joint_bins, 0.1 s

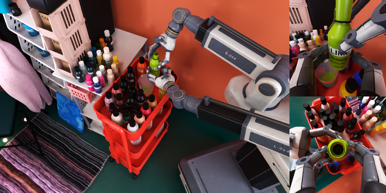R joints 61 95 22 30 -87 14, 384 -526 984, 49 13 -86, 26 -96 1, 47, tips 0 -32 146, 12 31 147, -12 33 147. L joints -55 73 154 94 -29 -12, 390 -519 941, 9 -97 -22, -100 -10 0, 47, tips 0 37 145, 12 -26 146, -12 -26 146. Torso joints 648. Camera 668 143 1763, -18 -52 -83, -95 32 0

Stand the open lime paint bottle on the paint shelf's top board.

128 128 128 128 128 128 60 128 134 125 128 123 126 128 123 126 128 128 128 128 128 128 65 128 128 128 128 128 128 128 128 128 128
